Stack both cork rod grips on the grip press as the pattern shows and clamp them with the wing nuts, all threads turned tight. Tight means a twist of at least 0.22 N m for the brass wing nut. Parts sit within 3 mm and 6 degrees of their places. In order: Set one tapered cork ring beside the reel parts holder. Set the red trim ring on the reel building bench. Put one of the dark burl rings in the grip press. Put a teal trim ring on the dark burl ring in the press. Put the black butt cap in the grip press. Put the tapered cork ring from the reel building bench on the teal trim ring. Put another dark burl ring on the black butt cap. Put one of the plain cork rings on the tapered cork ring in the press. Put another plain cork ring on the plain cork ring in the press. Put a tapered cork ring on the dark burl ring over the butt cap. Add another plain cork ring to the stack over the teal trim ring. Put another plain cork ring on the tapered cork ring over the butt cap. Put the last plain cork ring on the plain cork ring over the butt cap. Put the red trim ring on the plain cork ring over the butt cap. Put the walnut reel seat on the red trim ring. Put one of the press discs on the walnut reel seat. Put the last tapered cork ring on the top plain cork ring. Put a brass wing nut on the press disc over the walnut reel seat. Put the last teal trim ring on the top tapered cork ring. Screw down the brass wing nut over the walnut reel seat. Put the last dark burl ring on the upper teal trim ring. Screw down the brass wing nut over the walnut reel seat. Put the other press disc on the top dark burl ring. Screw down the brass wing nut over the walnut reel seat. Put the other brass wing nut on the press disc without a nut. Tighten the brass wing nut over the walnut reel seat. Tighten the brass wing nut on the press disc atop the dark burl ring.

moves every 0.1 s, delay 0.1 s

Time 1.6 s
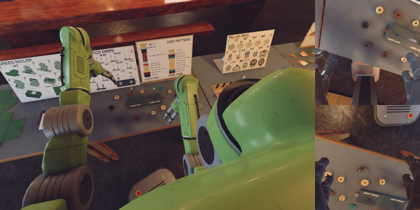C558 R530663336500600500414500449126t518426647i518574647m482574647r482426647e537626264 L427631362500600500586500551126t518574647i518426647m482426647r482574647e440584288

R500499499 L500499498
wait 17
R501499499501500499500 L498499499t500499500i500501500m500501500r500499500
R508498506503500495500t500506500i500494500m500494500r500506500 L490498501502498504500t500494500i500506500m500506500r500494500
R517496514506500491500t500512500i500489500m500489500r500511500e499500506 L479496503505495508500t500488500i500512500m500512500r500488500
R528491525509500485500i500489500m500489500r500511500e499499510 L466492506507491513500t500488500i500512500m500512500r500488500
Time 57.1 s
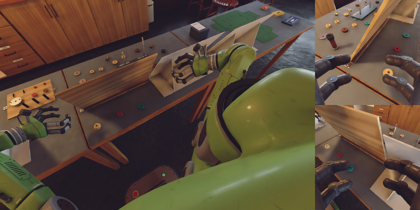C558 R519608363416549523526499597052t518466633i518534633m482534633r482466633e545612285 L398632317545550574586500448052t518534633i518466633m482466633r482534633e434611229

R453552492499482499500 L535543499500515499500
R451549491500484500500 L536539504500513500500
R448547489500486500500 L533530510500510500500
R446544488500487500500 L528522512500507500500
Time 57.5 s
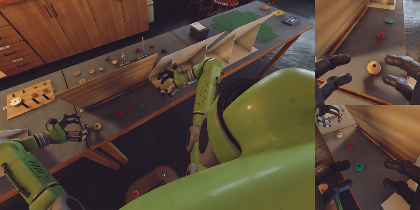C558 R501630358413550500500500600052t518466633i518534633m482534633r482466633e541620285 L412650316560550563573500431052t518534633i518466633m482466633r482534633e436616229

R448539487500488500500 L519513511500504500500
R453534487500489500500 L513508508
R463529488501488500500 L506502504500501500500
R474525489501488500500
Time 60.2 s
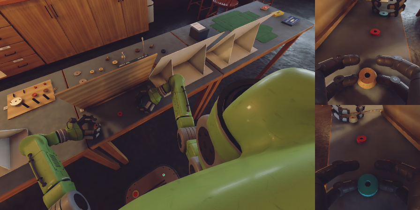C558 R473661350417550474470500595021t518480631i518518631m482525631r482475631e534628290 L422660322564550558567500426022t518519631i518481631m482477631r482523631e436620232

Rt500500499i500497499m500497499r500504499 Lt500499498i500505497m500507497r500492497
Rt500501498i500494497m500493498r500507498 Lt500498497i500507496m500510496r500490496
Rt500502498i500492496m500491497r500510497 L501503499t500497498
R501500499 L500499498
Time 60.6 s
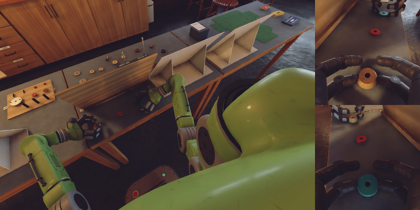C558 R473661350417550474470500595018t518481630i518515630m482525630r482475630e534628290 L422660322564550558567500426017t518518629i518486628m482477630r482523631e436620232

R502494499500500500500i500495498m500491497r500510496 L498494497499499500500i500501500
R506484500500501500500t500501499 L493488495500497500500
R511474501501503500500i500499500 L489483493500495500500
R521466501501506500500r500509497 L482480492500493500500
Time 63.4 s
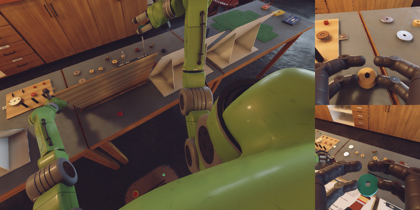C558 R480568394427551545553501585008t518484628i518508627m482524630r482477630e532592312 L360659365475550583596500530011t518516628i518489627m482477630r482522631e423614253

R454489532502508500500
R460490528501508500500
R468493522501507500500
R477495515501505501500
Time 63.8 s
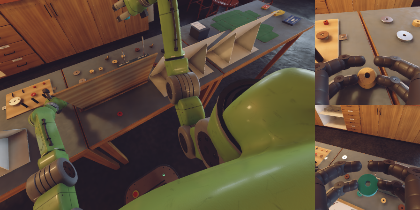C558 R462563407432551553562501579008t518484628i518508627m482524630r482477630e521585320 L360659365474550582595500530011t518516628i518489627m482477630r482522631e423614253

R486497509502503501500
R494499505
R498500501501501500500
hold
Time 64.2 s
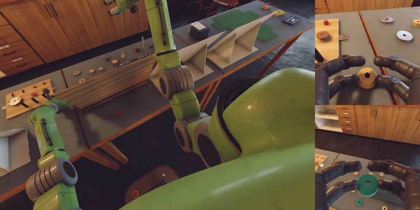C558 R455562412434550557565500576008t518484628i518508627m482524630r482477630e517582323 L360659365475550583596500530011t518516628i518489627m482477630r482522631e423614253

hold
hold
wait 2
R502500499
hold
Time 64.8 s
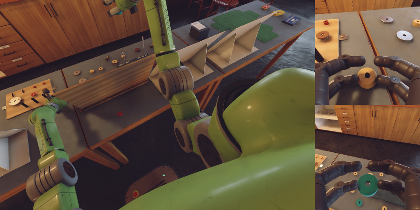C558 R455562412435550557566500575008t518484628i518508627m482524630r482477630e516582323 L360659365475550583596500530011t518516628i518489627m482477630r482522631e423614253

hold
hold
L501500499t500502501i500498501m500508497r500492497
Lt500507502i500491503m500501499r500499499
Lt500514504i500482503m500493500r500507500
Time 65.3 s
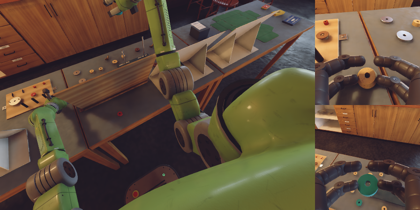C558 R455562412435550557566500575008t518484628i518508627m482524630r482477630e516582323 L360659365475550583596500530013t518517628i518488628m482477630r482522631e423614253

L501497497t500514502i500481503m500491500r500510500
L502495493m500491500
L504493487m500495500
L509491478500503500500r500502500
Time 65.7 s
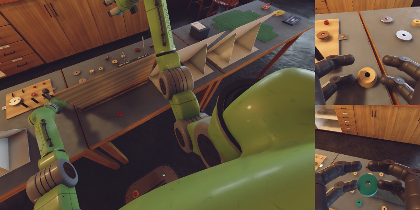C558 R455562412435550557566500575008t518484628i518508627m482524630r482477630e517582323 L360659364475550583596500530044t518531631i518471631m482470630r482530631e424614252

L514490469500507500500
L521492460500513500500
L527494454500519500500
L533495453500523499500
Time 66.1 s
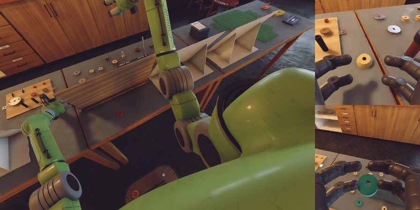C558 R455562412435550557566500575008t518484628i518508627m482524630r482477630e516582323 L366655352482551584598500521048t518532631i518468631m482468630r482532631e429617242

L537496455501524499500
L542498460501524499500
L545500465500523499500
L550499471500522499500
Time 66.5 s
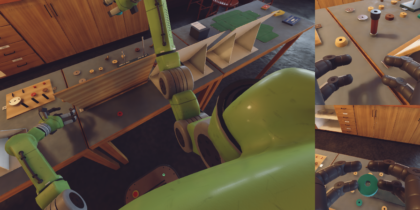C558 R455562412435550557566500575008t518484628i518508627m482524630r482477630e516582323 L381654335508550586600500490048t518532631i518468631m482468630r482532631e435619231

L553499476500521500500
L555499483500521500500
L556499489500521499500
L557498498500520499500
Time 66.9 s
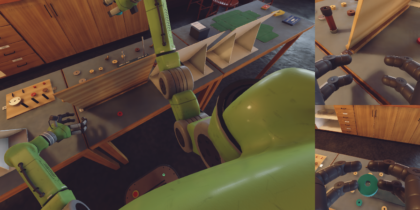C558 R455562412435550557566500575008t518484628i518508627m482524630r482477630e516582323 L402654325532551580593501463048t518532631i518468631m482468630r482532631e442619225

R500499499 L557496508500519499500
L556494517500516499500
L554492522500512499500
L553493526501509499500
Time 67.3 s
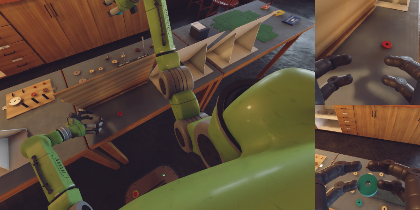C558 R455562412435550557566500575008t518484628i518508627m482524630r482477630e516582323 L425653327551551570581500441048t518532631i518468631m482468630r482532631e445619225

L551495527501506499500
L542502524500504499500
L532509518500503500500
L519513511501502500500
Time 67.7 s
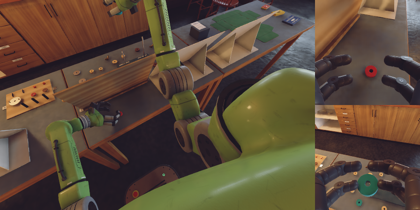C558 R455562412435550557566500575008t518484628i518508627m482524630r482477630e516582323 L445651337557550565575499434048t518532631i518468631m482468630r482532631e446619228

L508512504501501500500
L502508500
hold
hold
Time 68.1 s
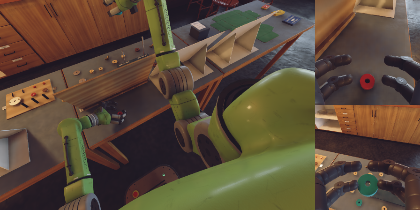C558 R455562412435550557566500575008t518484628i518508627m482524630r482477630e516582323 L450656340559550564574500432048t518532631i518468631m482468630r482532631e446620230

hold
L501506500t500495500i500505500m500506500r500494500
L501513500t500489500i500511500m500511500r500489500
L500511499t500489500i500511500m500512500r500488500
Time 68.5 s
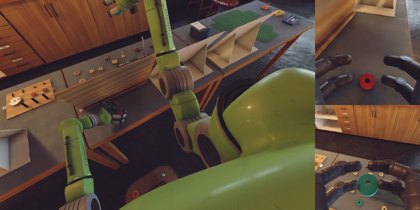C558 R455562412435550557566500575008t518484628i518508627m482524630r482477630e516582323 L451658340559550564574500432044t518530631i518470631m482470630r482530631e446621230

L500505498t500489500i500513500m500512500r500488500
L500502498t500492499i500511499m500511500r500489500
Lt500494500i500506500m500502500r500495500
Lt500495500i500505500m500499500r500501500
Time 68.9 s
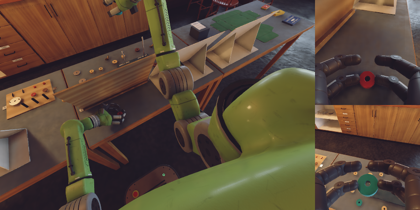C558 R455562412435550557566500575008t518484628i518508627m482524630r482477630e516582323 L450659341558550564574500432017t518517631i518484631m482481631r482520632e446621231

Lt500506500i500502499m500504498r500496498
Lt500505498i500505497m500508497r500492496
Lt500503497i500506495m500511495r500489495
Lm500510496
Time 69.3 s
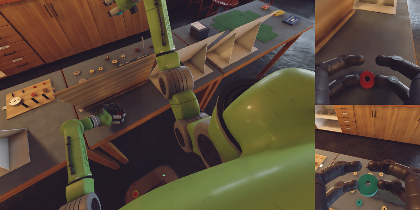C558 R455562413435550557566500575008t518484628i518508627m482524630r482477630e516582323 L450660341558550564574500433015t518520630i518488629m482480631r482519631e446621231

Li500503498m500510496
Li500501500
L501501498
L500498498
L499493497r500491496
L494485496500499500500
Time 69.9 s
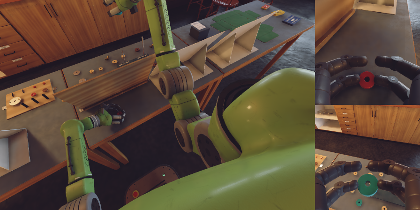C558 R455562412435550557566500575008t518484628i518508627m482524630r482477630e516582323 L450659340558550564574500432010t518518628i518492627m482481630r482519630e446621230

L488481494500498500500
L475483488500495500500
L463489483500493499500
L454495480500492500500
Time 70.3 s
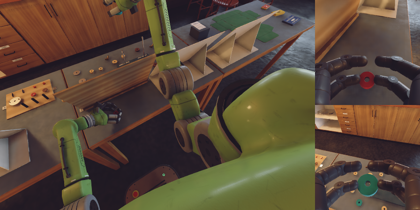C558 R455562412435550557566500575008t518484628i518508627m482524630r482477630e516582323 L445653338556550566576500435010t518518628i518492627m482481631r482519630e446620228

L451499480500491500500
L451502480500490500500
L450503481500488500500
L450503484500487500500
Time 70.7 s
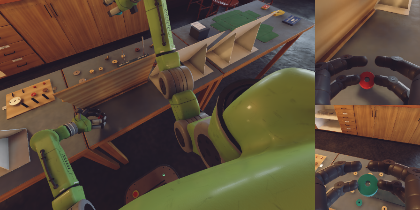C558 R455562412435550557566500575008t518484628i518508627m482524630r482477630e516582323 L425652330548550572584499445010t518518628i518492627m482481631r482519630e445619225

L448502488500487501500
L448501496500487501500
L448500505500487501500
L450498515499488500500
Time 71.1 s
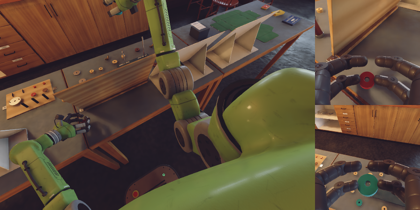C558 R455562412435550557566500575008t518484628i518508627m482524630r482477630e516582323 L404653326534550580592500461010t518518628i518492627m482481631r482519630e441620226

L452496523500488500500
L456495530500488501500
L460496534500487501500
L463497537500487501500
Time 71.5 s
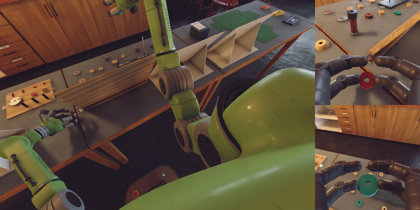C558 R455562412435550557566500575008t518484628i518508627m482524630r482477630e516582323 L384653335522550584597499476010t518518628i518492627m482481631r482519630e431618233

L465500537500488501500
L471507531500490501500
L479513523500492501500
L489515513500494501500
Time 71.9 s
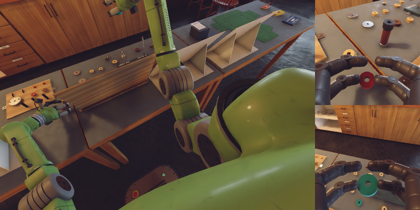C558 R455562412435550557566500575008t518484628i518508627m482524630r482477630e516582323 L370653349509550586600499490010t518518628i518492627m482481631r482519630e422615243

L496512506
L500507501
hold
hold
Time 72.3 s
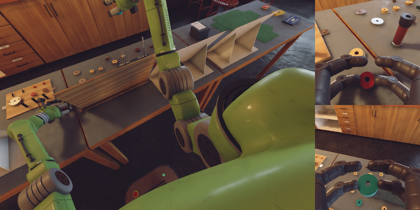C558 R455562412435550557566500575008t518484628i518508627m482524630r482477630e517582323 L366659353504550586600499495010t518518628i518492627m482481631r482519630e420616246

hold
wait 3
L502499499
hold
hold
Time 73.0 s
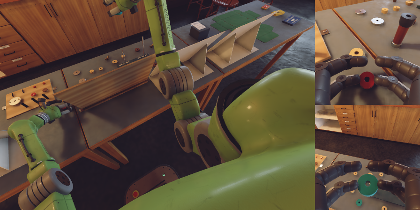C558 R455562412435550557566500575008t518484628i518508627m482524630r482477630e516582323 L366659353504550586600500496010t518518628i518492627m482481631r482519630e420616246

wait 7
L500500499t500501501i500498501m500508497r500493497
Lt500506503i500490503m500500499r500500499
Lt500511502i500480503m500492499r500509500
L501497498t500511502i500479503m500489500r500512500
